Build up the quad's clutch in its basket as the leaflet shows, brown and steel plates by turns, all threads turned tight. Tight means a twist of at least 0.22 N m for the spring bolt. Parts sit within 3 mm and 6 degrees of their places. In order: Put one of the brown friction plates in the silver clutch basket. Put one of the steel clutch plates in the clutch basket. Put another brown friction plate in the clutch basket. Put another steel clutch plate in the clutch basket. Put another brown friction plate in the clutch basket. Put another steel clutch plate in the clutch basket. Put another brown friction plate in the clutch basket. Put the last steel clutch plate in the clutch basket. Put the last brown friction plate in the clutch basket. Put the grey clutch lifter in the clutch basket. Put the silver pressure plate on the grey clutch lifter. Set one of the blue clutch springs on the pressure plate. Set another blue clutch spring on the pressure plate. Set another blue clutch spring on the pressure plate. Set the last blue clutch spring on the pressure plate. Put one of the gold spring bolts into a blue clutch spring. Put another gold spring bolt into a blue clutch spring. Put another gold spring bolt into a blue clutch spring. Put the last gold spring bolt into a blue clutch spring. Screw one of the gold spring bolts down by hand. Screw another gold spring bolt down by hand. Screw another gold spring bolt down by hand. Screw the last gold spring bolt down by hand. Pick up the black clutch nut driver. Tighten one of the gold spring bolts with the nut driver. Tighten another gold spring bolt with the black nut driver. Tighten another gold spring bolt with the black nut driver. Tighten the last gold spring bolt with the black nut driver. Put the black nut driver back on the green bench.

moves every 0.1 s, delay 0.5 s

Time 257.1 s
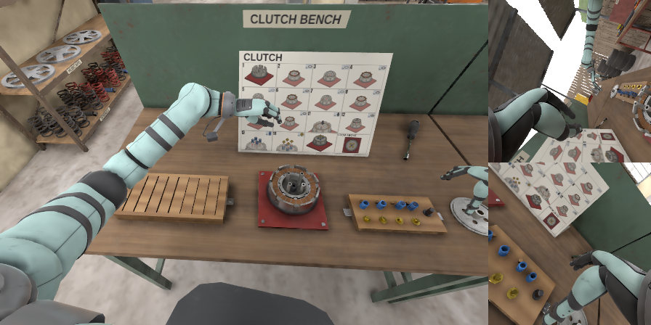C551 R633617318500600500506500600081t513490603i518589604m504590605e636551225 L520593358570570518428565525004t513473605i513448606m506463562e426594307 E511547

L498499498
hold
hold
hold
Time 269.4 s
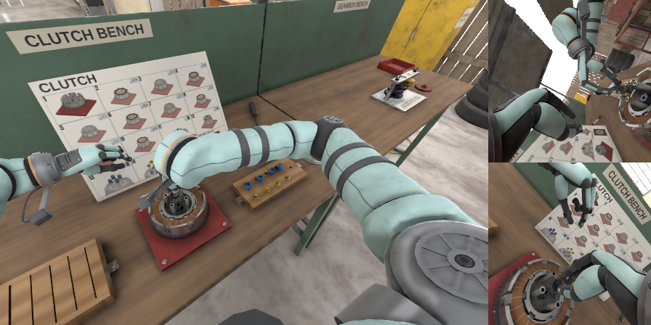C546 R464604327500600501441499580006t513529604i520549605m506546605e548569335 L437591335542570558429565473004t513473605i513448606m506463562e397598237 E471541

hold
R501501499
R501505499
R501506499
R501506499
R501506499
R501506499
R501506499
R501505499
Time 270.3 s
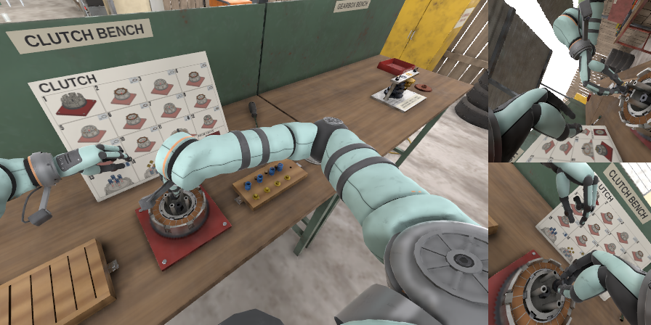C546 R464606327500600501441499580006t513529604i520549605m506546605e548570335 L437591335542570558429565473004t513473605i513448606m506463562e397598237 E471541

R501502499
R501500499
R501500499501500500500
R501501499
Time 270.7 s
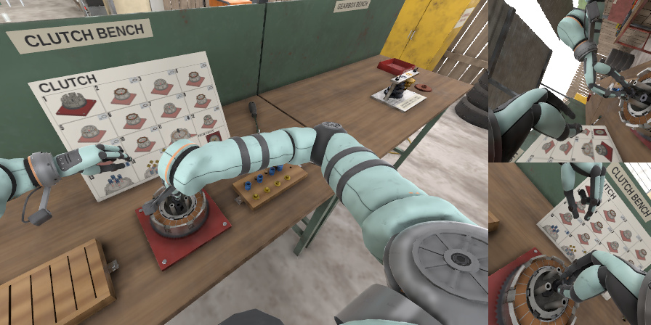C546 R465609327500600501441499580006t513529604i520549605m506546605e549572334 L437591335542570558429565473004t513473605i513448606m506463562e397598237 E471541

R501502500t500506498i499495498m499499500
R501502500
R501501499
Rt501508498
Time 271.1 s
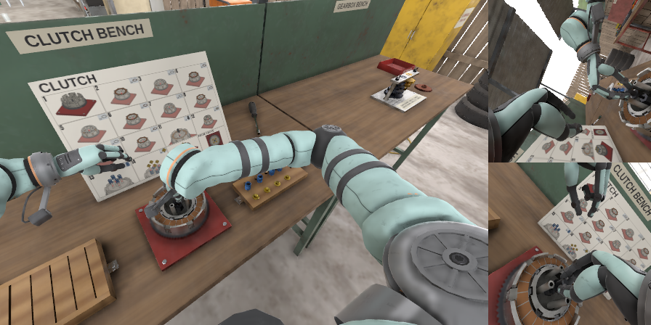C546 R465611327500600501441499580006t513529604i520549605m506546605e549574334 L437591335542570558429565473004t513473605i513448606m506463562e397598237 E471541

Rm500497499
Rt502509497i499495498
Ri499494498
R501497500
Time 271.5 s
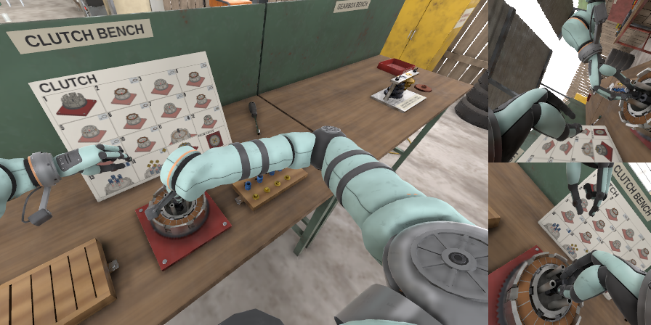C546 R465612327500600502440498580006t513529604i520549605m505546605e549574334 L437591335542570558429565473004t513473605i513448606m506463562e397598237 E471541

R501494500
R502492500
R502492499t501506498i498494498m500498499
Rt501505499i498495499
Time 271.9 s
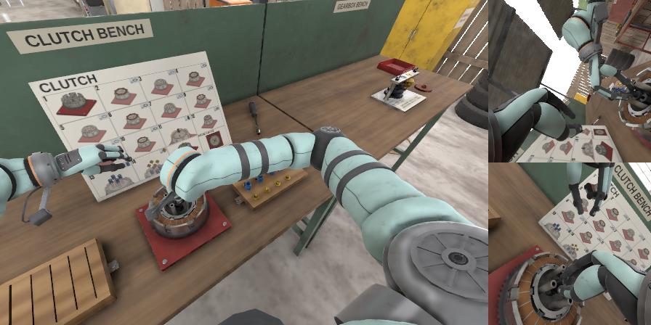C546 R465612327500600502440498580006t513529604i520549605m505546605e549574334 L437591335542570558429565473004t513473605i513448606m506463562e397598237 E471541

R500499499m500499500
R500501499
Ri499495498
hold
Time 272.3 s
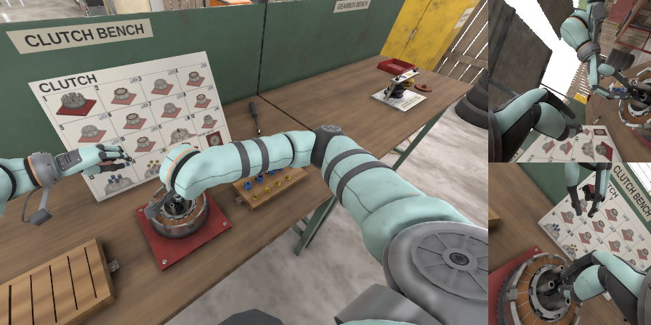C546 R465611327500600502440498580005t513529604i521549605m505546605e549573334 L437591335542570558429565473004t513473605i513448606m506463562e397598237 E471541

hold
hold
R501500499
R500501498
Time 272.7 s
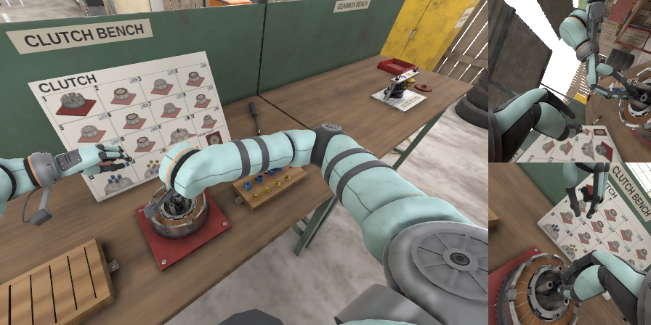C546 R465610327500600502441498580006t513529604i520549606m505546606e549573334 L437591335542570558429565473004t513473605i513448606m506463562e397598237 E471541

R500501498
hold
R501500499
R501501499
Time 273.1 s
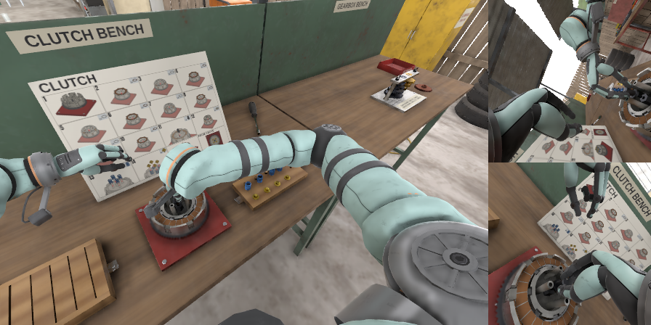C546 R465611327500600502441498580006t513529604i520549605m505546606e549573334 L437591335542570558429565473004t513473605i513448606m506463562e397598237 E471541

R501502500
R501502500
R501501499
Rt501507498m500499499
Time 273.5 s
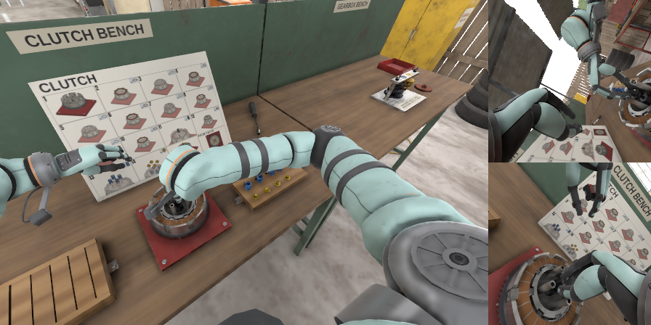C546 R465611327500600502441498580006t513529604i520549605m505546606e549574334 L437591335542570558429565473004t513473605i513448606m506463562e397598237 E471541

Rt501508497
Rt501509497i499494498m500498499
Rt501506498i499496498m500499499
R501502500i499496499
